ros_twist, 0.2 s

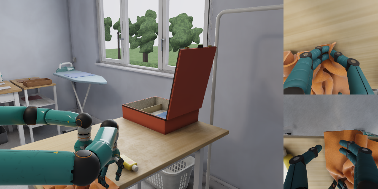R 564 -205 32, -1 0 -100, -100 -8 1, 45, tips 0 -32 146, 12 30 147, -12 31 147. L 534 -21 18, -5 2 -100, 96 -26 -6, 0, tips 0 6 146, 12 -10 146, -12 -10 146. Base. Camera 106 -956 624, 62 74 -25, 76 -65 -1

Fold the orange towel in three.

right_twist: {linear: {x: 0.003, y: -0.001, z: -0.027}, angular: {x: 0.00, y: 0.02, z: 0.00}}
right_gripper: {position: 0.045}
right_thumb: {thumb_x: 0.000, thumb_y: 0.000, thumb_z: 0.000}
right_index: {index_x: 0.000, index_y: 0.000, index_z: 0.000}
right_middle: {middle_x: 0.000, middle_y: 0.000, middle_z: 0.000}
left_twist: {linear: {x: 0.000, y: 0.000, z: 0.000}, angular: {x: 0.00, y: 0.00, z: 0.00}}
left_gripper: {position: 0.000}
left_thumb: {thumb_x: 0.000, thumb_y: 0.000, thumb_z: 0.000}
left_index: {index_x: 0.000, index_y: 0.000, index_z: 0.000}
left_middle: {middle_x: 0.000, middle_y: 0.000, middle_z: 0.000}
cmd_vel: {linear: {x: 0.000, y: 0.000}, angular: {z: 0.00}}
